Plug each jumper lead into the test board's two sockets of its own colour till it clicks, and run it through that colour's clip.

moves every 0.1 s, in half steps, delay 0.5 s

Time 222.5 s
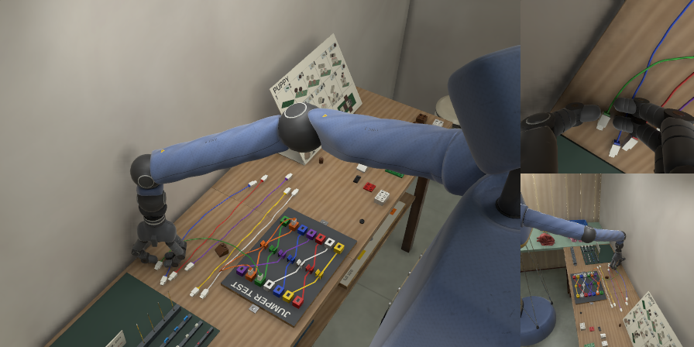C544 R423865529498600496600502499018t500479658i515519659m485520660e524736529

Rt500503500
Rt500498500i500497501m500501500
Rt500501499i500500501m500498499
Rt500503498i500498500m500496499
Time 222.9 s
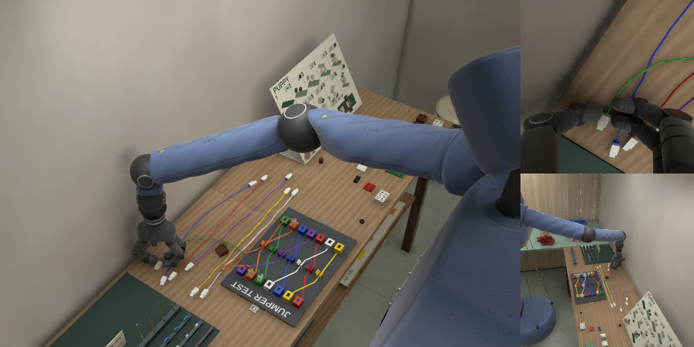C544 R423865530498600496600502499011t500483658i515517659m485516660e524736529

Rt500506497i500497499m500494498
R500504496
R500494496t500505498
R500480496i500499500
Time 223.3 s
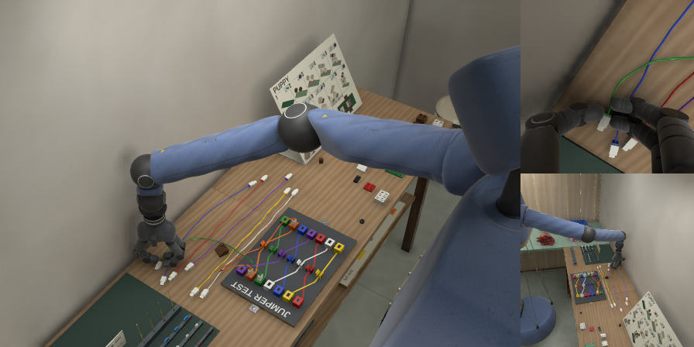C544 R423865530498600496600502499008t500484658i515514658m485514659e524736529

R500460496t500506498i500499500
R501450498m500493498
R502466496t500504498m500494498
R502486496t500502499i500501501m500495499
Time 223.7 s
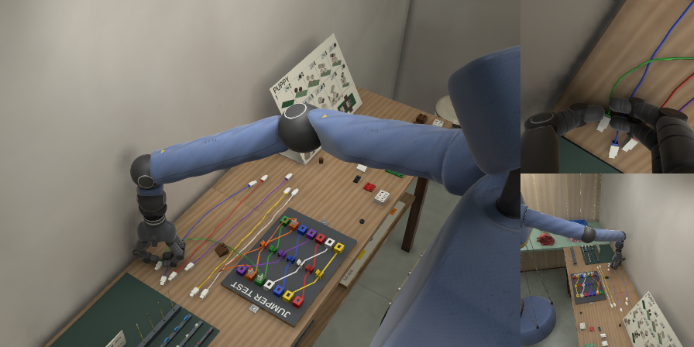C544 R423865530498600495600502499006t500484657i515512658m485514659e525736529

hold
hold
Rt500503498
R503494497
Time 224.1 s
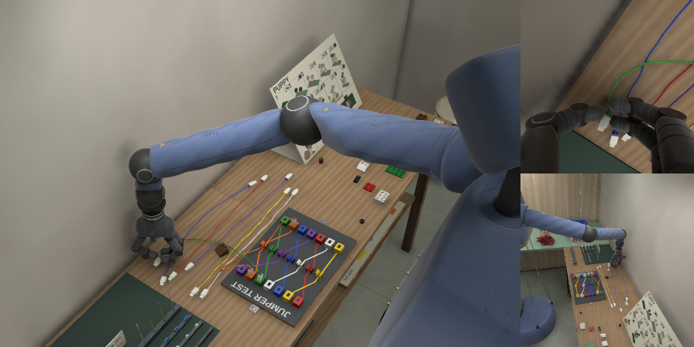C544 R423858530498600496600502499005t500485658i515511658m485515660e526732533

R510470502
R518440513500504500500t500504498i500499500m500495498
R534408526501520498500
R547390532500536496500e537432554
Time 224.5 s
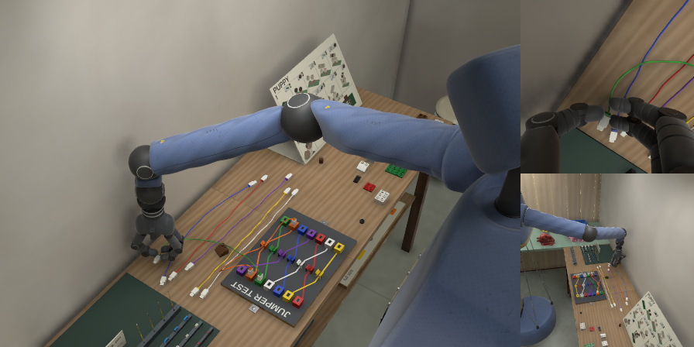C544 R423858529498600495600502499006t500485659i515512659m485514661e526732533

R554378537502548495500t500505497i500498499m500494497e537416554
R554374535502554495500t500506497m500493497e542426549
R555368529502560495500t500507496i500497498
R556362521503564493500m500492496
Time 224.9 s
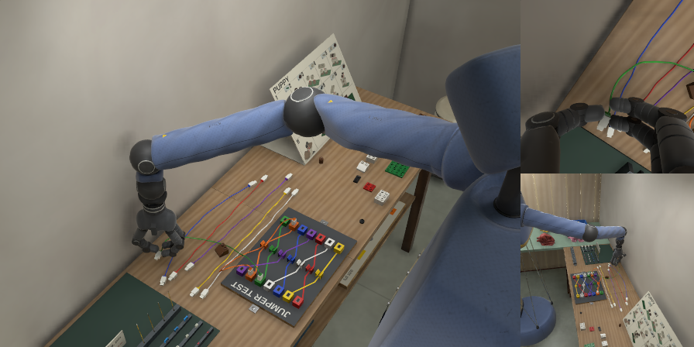C544 R426849532498600496600502496006t500485659i515512659m485514661e532726540

R557356510503566493500i500498499e535410531
R554352502505568493500i500499500m500492497e529370524
R552350490505570493500t500506497e522352510
R549356478504572495500m500493497e520358500
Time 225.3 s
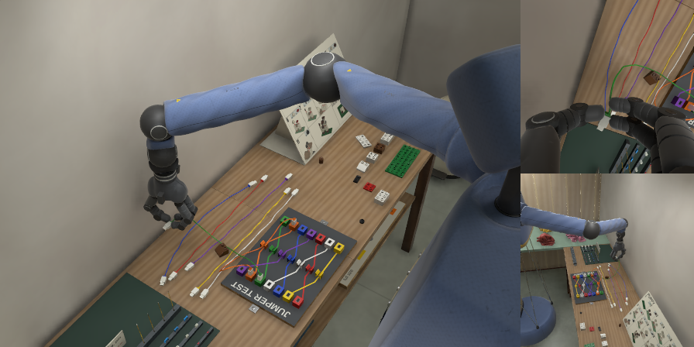C544 R437824540499600499592500461005t500485659i515511659m485514661e544709553

R536388453504572495500e507390490
R520426426503570497500t500505497i500500501e486410476
R509454410503568497500t500504498i500501501m500494498e471414463
R500470397504566500500e464438462
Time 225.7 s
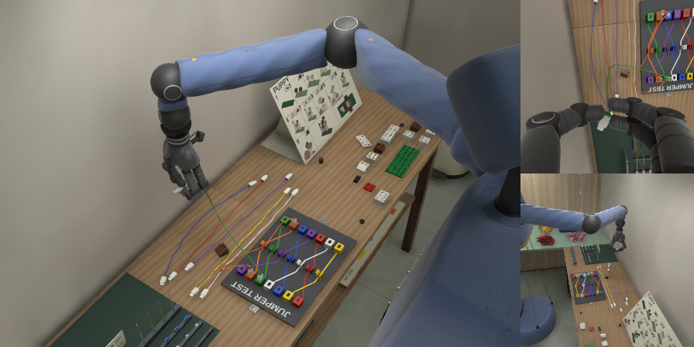C544 R449793542502600502562501422004t500485659i515510658m485514661e553684559

R495488382504564500500e452462459
R493500377503562499500t500503498i500501500m500495498e447486461
R491502376502562501500e445496460
R491502376504562502500m500496498e444486453
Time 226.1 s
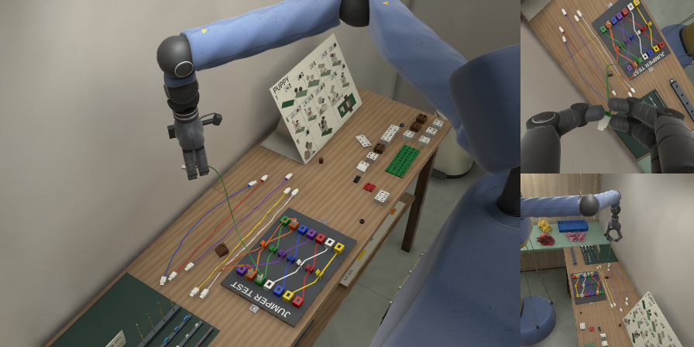C544 R456773531504600504515503401004t500485659i515510659m485514661e553662556

R491500371504564502500e439492449
R492500365504568502500m500495498e438512453
R494508366505570504500e436514448
R494518379507570503500e437500439
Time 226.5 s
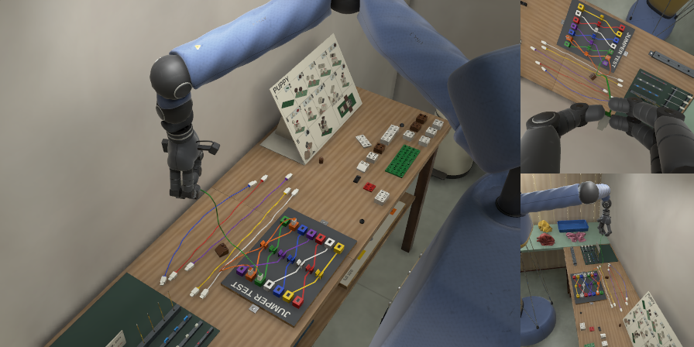C544 R455770507506600505468507406005t500485659i515511659m485514661e543656547

R498530390505570502500t500504498e439510440
R507566429508568501500e447512446
R519612478512564499500e454514451
R526634516513560499500e465548476
